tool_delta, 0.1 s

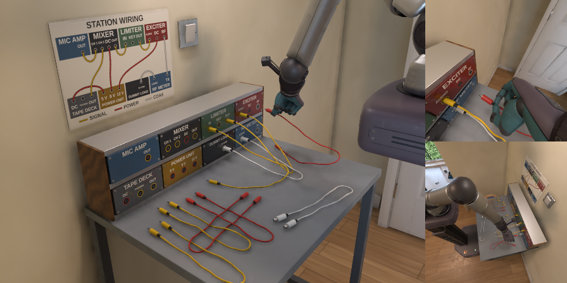R 196 448 1200, -40 89 20, 61 9 79, 0, tips 17 38 106, 19 52 108, 7 45 63, -10 43 56, -22 42 51. Base. Camera 594, -1 41 91, 100 3 0

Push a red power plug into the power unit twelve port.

R512431506505499502500t503518489i504483488m500500500r500500499l501500500 B500500500
